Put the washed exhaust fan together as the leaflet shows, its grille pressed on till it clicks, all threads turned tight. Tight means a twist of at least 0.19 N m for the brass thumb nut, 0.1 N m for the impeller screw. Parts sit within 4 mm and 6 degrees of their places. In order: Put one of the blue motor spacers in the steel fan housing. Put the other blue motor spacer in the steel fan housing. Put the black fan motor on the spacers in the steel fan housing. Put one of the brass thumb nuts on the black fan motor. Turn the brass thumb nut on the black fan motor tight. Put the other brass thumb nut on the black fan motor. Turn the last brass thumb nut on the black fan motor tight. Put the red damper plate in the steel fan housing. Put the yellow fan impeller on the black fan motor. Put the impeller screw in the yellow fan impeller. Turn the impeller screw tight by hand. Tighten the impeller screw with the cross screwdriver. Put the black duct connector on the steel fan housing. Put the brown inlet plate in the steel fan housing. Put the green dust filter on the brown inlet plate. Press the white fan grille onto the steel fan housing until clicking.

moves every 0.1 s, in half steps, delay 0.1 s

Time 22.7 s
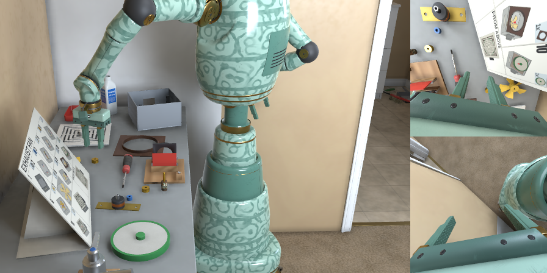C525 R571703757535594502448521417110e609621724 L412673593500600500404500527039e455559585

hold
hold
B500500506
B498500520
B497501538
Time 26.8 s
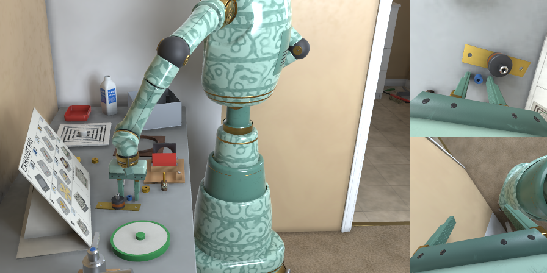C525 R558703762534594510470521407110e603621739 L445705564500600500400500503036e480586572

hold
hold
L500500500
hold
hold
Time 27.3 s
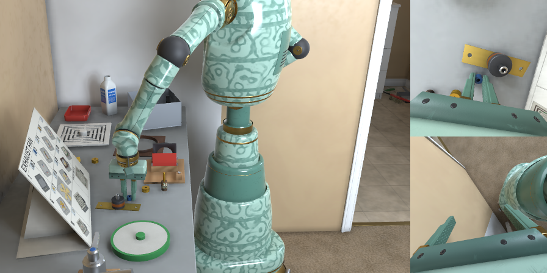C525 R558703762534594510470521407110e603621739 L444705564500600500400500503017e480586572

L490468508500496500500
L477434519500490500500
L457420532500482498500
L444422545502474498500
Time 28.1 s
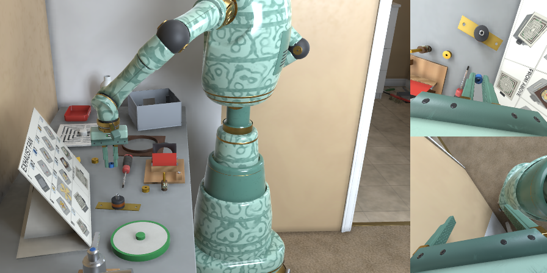C525 R558703762534594510470521407110e603621739 L426677578500600499403500474017e479574569

L438432553502470500500
L441440561500472500500
L443452573500472500500
L444466585500472500500
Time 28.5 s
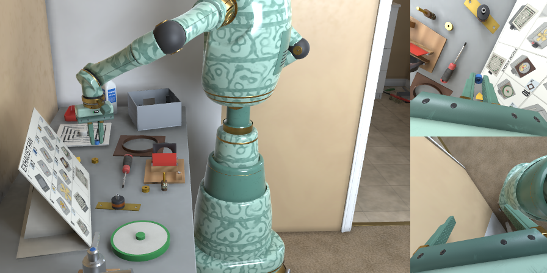C525 R558703762534594510470521407110e603621739 L413664591500600500411500454017e475577572

L448476591500472500500
L454480594500472500500
L476484595502472500500
L503490598502472500500e469514525
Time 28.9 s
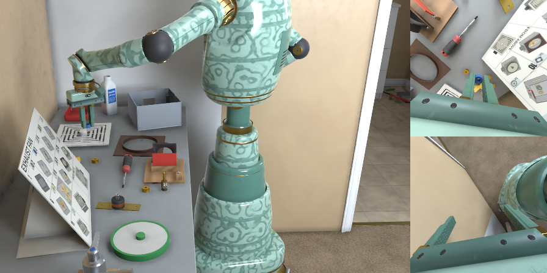C525 R558703762534594510470521407110e603621739 L404660609500600500421500439017e468584577

L527496597500474500500
L543498596500476500500
L551500598502476498500
L551500598502476498500
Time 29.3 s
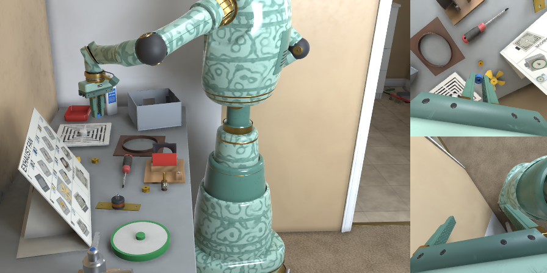C525 R558703762534594510470521407110e603621739 L410659630500600499434499425017e463587582

L551500598502476498500
L549500600502476498500
L549500598500476498500
L551500600500474500500
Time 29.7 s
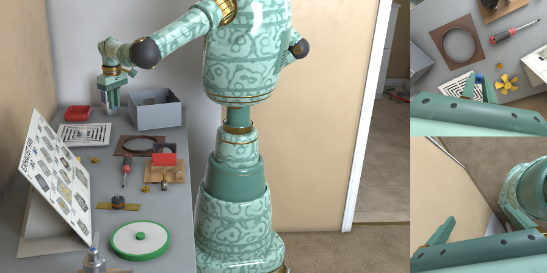C525 R558703762534594510470521407110e603621739 L421659651500600500448500415017e458592588

L551500598500474500500
L549500598502476498500
L549500598502476498500
L549500598500474500500
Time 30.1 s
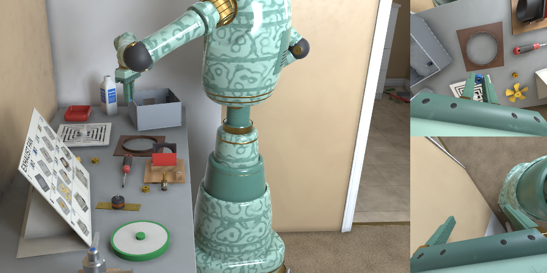C525 R558703762534594510470521407110e603621739 L433660675500600500466500406017e449599604

L549500598500474500500
L549500598502476500500
L549500598502476498500
L551500598500476498500
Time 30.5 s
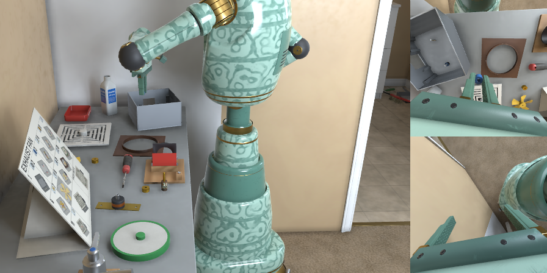C525 R558703762534594510470521407110e603621739 L442660693500600500482500402017e444602618

L549500598500476500500
L549504598502476500500
L545514596502476500500e509520596
L543526594502476500500e521528595
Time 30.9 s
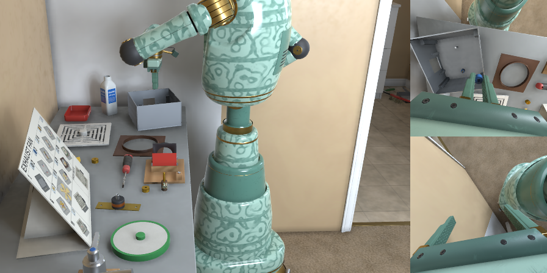C525 R558703762534594510470521407110e603621739 L453661717500600500502500400017e441605645

L538534590502478500500e528528589
L534536582502480500500e532524579
L525528559502486500500e529518557
L516518537502492500500
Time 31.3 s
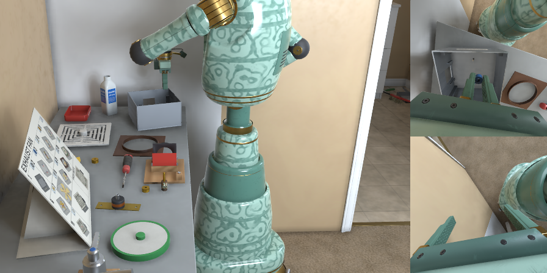C525 R558703762534594510470521407110e603621739 L460668733500600500515500401017e446609660

L507508516502496500500
hold
hold
hold
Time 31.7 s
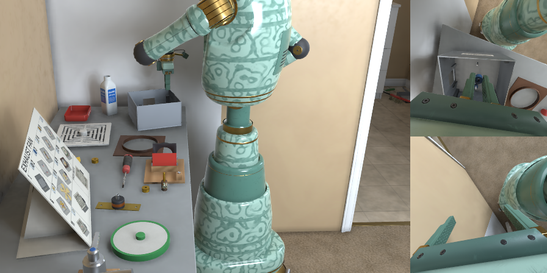C525 R558703762534594510470521407110e603621739 L461669736500600501518500402017e449610664

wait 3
L494522504
L488548507
L490564506
L496570502
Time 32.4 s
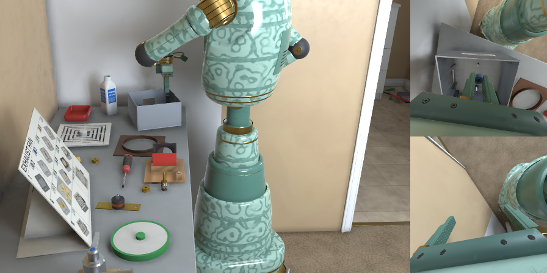C525 R558703762534594510470521407110e603621739 L460674737500600500517500402017e451613665

L500566500
L500558500
L500542500
L500524500
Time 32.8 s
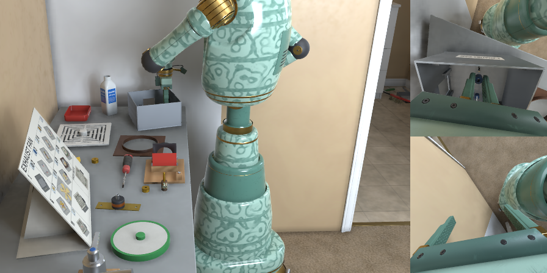C525 R558703762534594510470521407110e603621739 L460688737500600500517500402017e456619666

L500510500
hold
hold
hold
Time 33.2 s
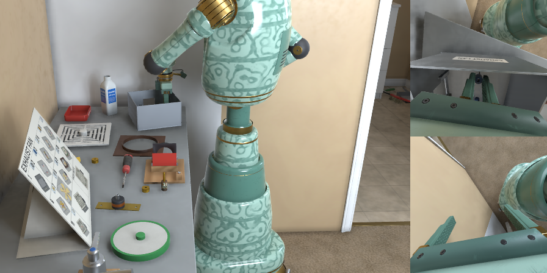C525 R558703762534594510470521407110e603621739 L460692737500600500517500402017e457620666

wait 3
L502502500
L502506500
L502510500
L500512500
L500510498
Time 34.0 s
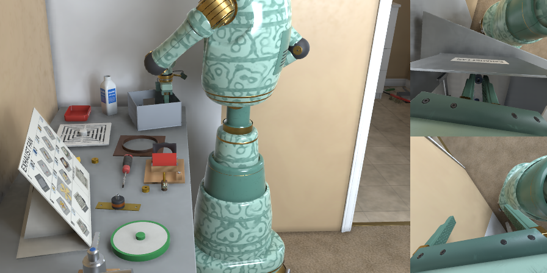C525 R558703762534594510470521407110e603621739 L460693737500600500517500402017e458620666

L500510498
L500512500
L500512500
L500510500
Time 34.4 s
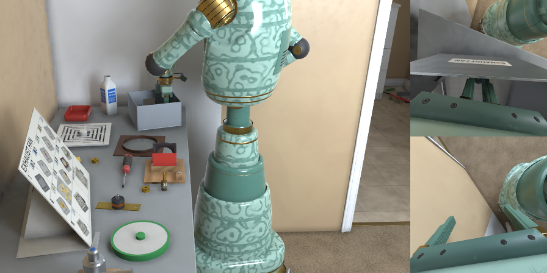C525 R558703762534594510470521407110e603621739 L460696737500600500517500402017e459621667

L500510500
L500510500
L500510500
L500512500
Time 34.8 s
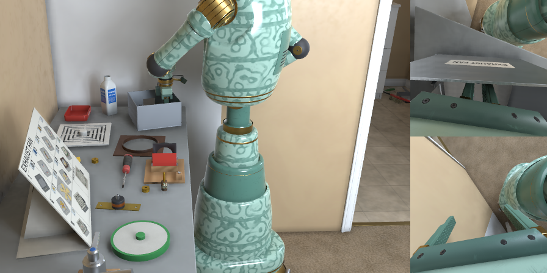C525 R558703762534594510470521407110e603621739 L460698737500600500517500402017e460622667

L500512500
L502510500
L502510500
L500510500
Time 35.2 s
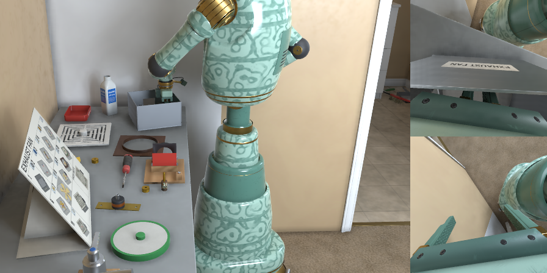C525 R558703762534594510470521407110e603621739 L460701737500600500517500402017e461623668

L500510500
L500512500
L500512500
L500508500
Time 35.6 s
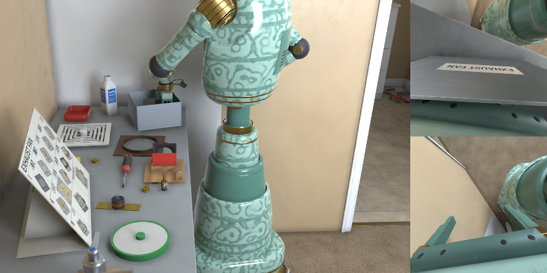C525 R558703762534594510470521407110e603621739 L460704737500600500517500402017e463623669

L500506500
hold
L500500500
hold
hold
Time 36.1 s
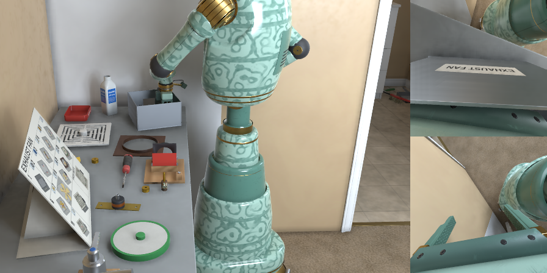C525 R558703762534594510470521407110e603621739 L460704737500600500517500402017e463623669

hold
hold
hold
L500500500500500500510
L500500500500500500509
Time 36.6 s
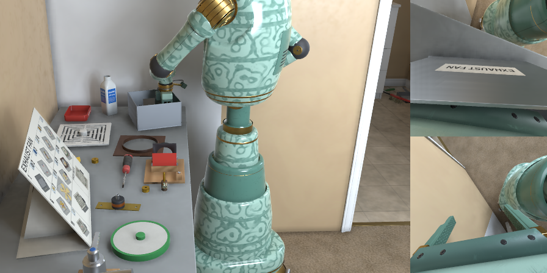C525 R558703762534594510470521407110e603621739 L460704737500600500517500402018e463624669

hold
L500488500
L500470498
L500440498
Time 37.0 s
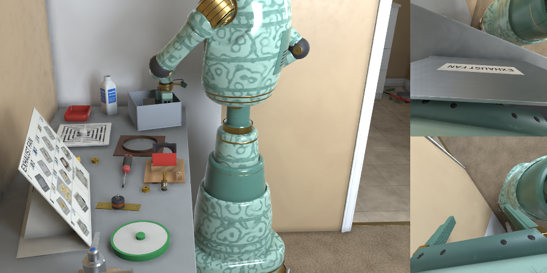C525 R558703762534594510470521407110e603621739 L460702737500600500517500402026e462623668

L500412500
L500394500
L502388500
L493396486498506500500
